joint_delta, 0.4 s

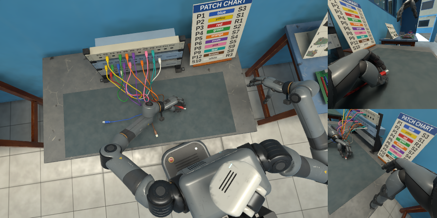R joints -52 50 53 138 97 -70 -3, 309 -420 223, -7 29 -95, 98 18 -2, 96, tips 17 -13 122, 29 106 123, 6 107 125, -18 107 121. L joints 55 43 -99 84 -2 30 91, 431 -57 21, -43 -49 -76, -46 84 -28, 19, tips 16 -30 124, 25 -65 124, 6 -65 124, -13 -40 67. Torso joints 676. Base. Camera 231 142 1196, 20 -8 -98, -40 -92 0

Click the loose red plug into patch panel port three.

Rt500500500i500500500m500500500r500500500 L495516502521496495498502t501502499i500499500m500500500r500500500 B500500500
